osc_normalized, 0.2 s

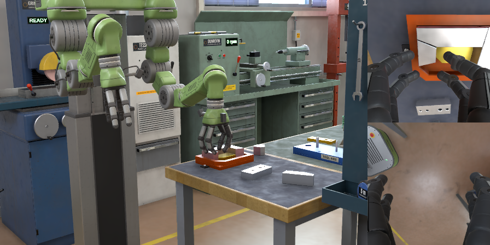R 541 -250 232, 9 6 -99, 94 -34 7, 126, tips 18 -74 147, 18 74 147, -18 74 147, -18 -74 147. L 460 171 60, 0 0 -100, -3 100 0, 45, tips 18 30 146, 18 -31 146, -18 -23 145, -18 23 145. Base. Camera 1737 -860 476, -80 56 -19, 58 82 -3

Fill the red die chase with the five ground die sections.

[0.000, 0.000, 0.000, 0.000, 0.000, 0.000, -1.00, 0.000, 0.000, 0.000, 0.000, 0.000, 0.000, 0.000, 0.000, 0.000, 0.000, 0.000, 0.000, 0.006, 0.092, 0.128, 0.001, 0.000, -0.256, 0.23, -0.002, 0.029, 0.000, 0.000, -0.022, 0.000, 0.000, -0.033, 0.004, 0.000, 0.034, 0.004, 0.000, 0.000, 0.000]
